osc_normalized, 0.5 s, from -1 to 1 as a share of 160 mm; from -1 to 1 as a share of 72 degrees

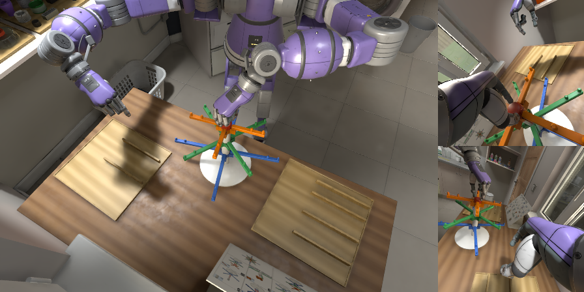R 479 -384 316, -11 24 -97, 68 73 10, 29, tips 15 16 125, 15 77 125, 6 43 74, -10 40 66. L 468 -63 295, 1 1 -100, -63 77 0, 13, tips 15 -27 124, 15 -67 125, 6 -43 67, -10 -41 60. Base. Camera 930 -16 918, -51 -8 -86, -14 99 -1

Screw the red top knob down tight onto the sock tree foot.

[0.000, 0.000, 0.000, 0.000, 0.000, 0.000, 0.40, 0.000, 0.000, 0.000, 0.000, 0.000, 0.000, 0.000, 0.000, 0.000, 0.000, 0.000, 0.000, 0.001, 0.000, -0.003, -0.001, -0.003, -0.718, 1.00, 0.000, 0.000, 0.000, -0.001, 0.008, -0.001, 0.000, 0.000, 0.000, 0.000, 0.000, 0.000, 0.000, 0.000, 0.000]
